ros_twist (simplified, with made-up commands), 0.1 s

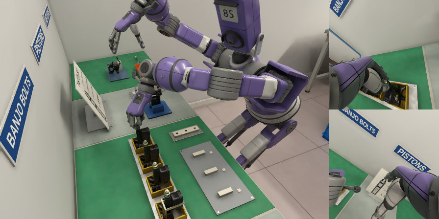R 586 -121 1182, 0 0 -100, 100 0 0, 96, tips 15 -12 123, 21 106 124, 4 106 125, -13 107 122. L 626 66 937, -1 0 -100, -78 -63 1, 5, tips 15 -36 124, 24 -58 126, 6 -56 125, -10 -41 63. Base. Camera 733 726 1491, -26 -76 -59, -94 35 -4

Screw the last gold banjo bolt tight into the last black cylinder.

right_twist: {linear: {x: 0.000, y: 0.000, z: 0.000}, angular: {x: 0.00, y: 0.00, z: 0.00}}
right_gripper: {position: 0.096}
right_thumb: {thumb_x: 0.000, thumb_y: 0.000, thumb_z: 0.000}
right_index: {index_x: 0.000, index_y: 0.000, index_z: 0.000}
right_middle: {middle_x: 0.000, middle_y: 0.000, middle_z: 0.000}
right_ring: {ring_x: 0.000, ring_y: 0.000, ring_z: 0.000}
left_twist: {linear: {x: -0.006, y: 0.002, z: 0.001}, angular: {x: -0.02, y: 0.00, z: -2.24}}
left_gripper: {position: 0.000}
left_thumb: {thumb_x: 0.000, thumb_y: 0.000, thumb_z: 0.000}
left_index: {index_x: 0.000, index_y: 0.000, index_z: 0.000}
left_middle: {middle_x: 0.000, middle_y: 0.000, middle_z: 0.000}
left_ring: {ring_x: 0.000, ring_y: 0.000, ring_z: -0.015}
cmd_vel: {linear: {x: 0.000, y: 0.000}, angular: {z: 0.00}}
